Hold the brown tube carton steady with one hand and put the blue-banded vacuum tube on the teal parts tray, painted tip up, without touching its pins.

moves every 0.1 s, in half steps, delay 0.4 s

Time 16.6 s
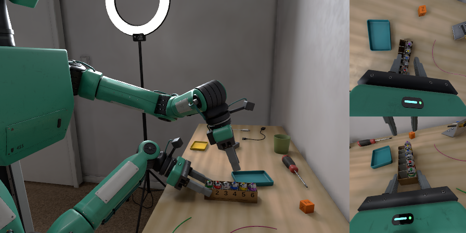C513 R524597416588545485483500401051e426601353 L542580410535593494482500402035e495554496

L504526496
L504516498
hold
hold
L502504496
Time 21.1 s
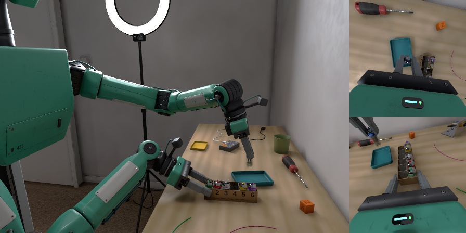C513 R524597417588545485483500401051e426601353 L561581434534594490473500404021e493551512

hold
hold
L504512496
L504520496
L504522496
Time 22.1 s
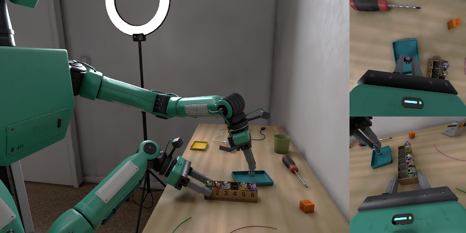C513 R524597417588545485483500401051e426601353 L562591436534593490472500404021e491554512

hold
hold
R502504500500500500515 L504504496500500502521
hold
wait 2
R498496500 L504496498
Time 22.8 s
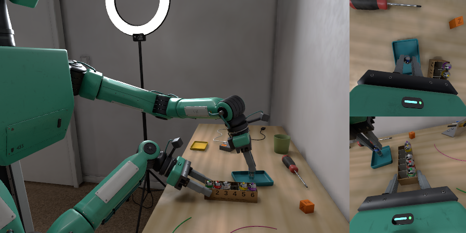C513 R524597417588545485483500401051e426601353 L562592436534593490472500404021e491554512

R492486501 L504482498
R478474503e470520524 L500460498
R460462507e462524533 L494440500
R447454510e470518526 L486426503
R439452510e477512518 L478420505
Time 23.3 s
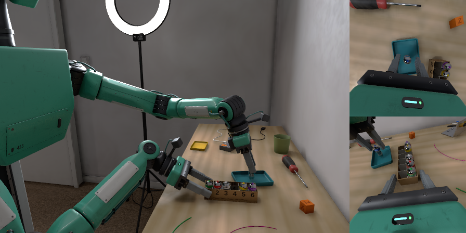C513 R524595417588545485483500401066e426601353 L562591436534594490472500404042e492554512

R445462510e481510517 L478430503
R458474507e485508515 L482450503
R476486504 L492474501
L500492498
L504500496500502500500
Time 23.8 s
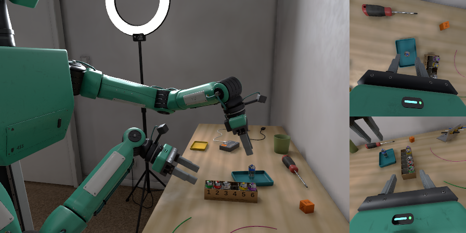C513 R511584419588545485483500401066e420605358 L558573438534594490472500404042e493546516

R502504500
hold
hold
hold
hold
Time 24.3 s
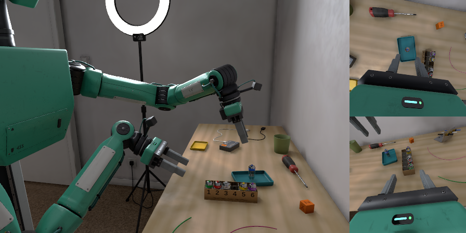C513 R506581420588545485483500401066e419605359 L556567438534594490471500404042e493545517

hold
hold
hold
hold
hold
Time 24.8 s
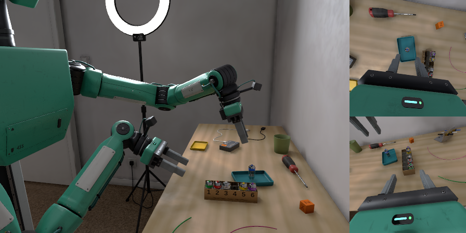C513 R506581420588545485483500401066e419605359 L556567438534594490471500404042e493545517

hold
hold
hold
hold
hold
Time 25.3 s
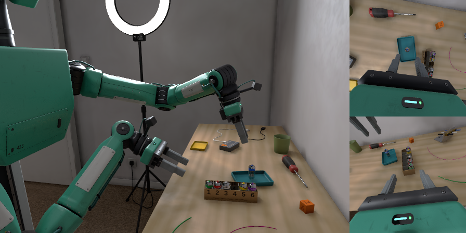C513 R506581420588545485483500401066e419605359 L556567438534594490471500404042e493545517

done
